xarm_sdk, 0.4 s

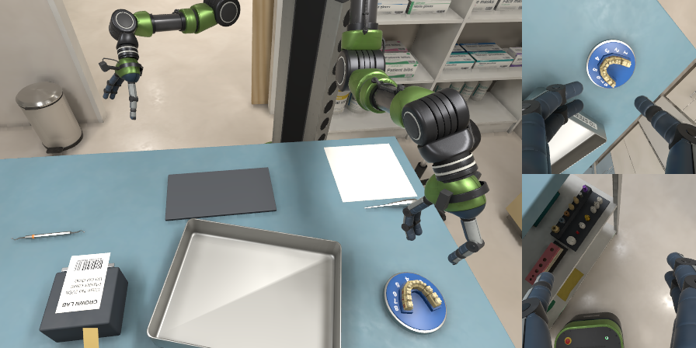R 582 -230 40, 49 0 -87, -2 -100 -1, 126, tips 0 -75 146, 12 74 147, -12 74 147. L 469 710 175, 16 19 -97, 17 96 22, 59, tips 0 39 145, 12 -38 147, -12 -37 146. Base. Camera 923 680 703, -50 -44 -75, -69 73 3
right.set_servo_cartesian([581.7, -229.9, 40.5, -179.1, -29.2, -1.6])
right.set_gripper_position(850)
right.move_thumb(0.0, -74.8, 145.6)
right.move_index(11.5, 73.6, 146.7)
right.move_middle(-11.5, 73.6, 146.7)
left.set_servo_cartesian([468.8, 710.0, 175.2, 167.4, 6.8, 168.3])
left.set_gripper_position(400)
left.move_thumb(0.0, 38.8, 145.3)
left.move_index(11.5, -37.9, 146.7)
left.move_middle(-11.5, -37.4, 146.5)
base.move(0.0, 0.0, 0.0)

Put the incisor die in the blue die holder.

right.set_servo_cartesian([581.6, -230.4, 40.5, -179.0, -29.2, -1.6])
left.set_servo_cartesian([427.9, 659.0, 179.7, 160.7, 9.7, 167.0])
left.set_gripper_position(402)
left.move_thumb(0.0, 39.3, 145.2)
left.move_index(11.5, -38.3, 146.7)
left.move_middle(-11.5, -37.7, 146.5)
base.move(0.1, 0.2, 0.0)
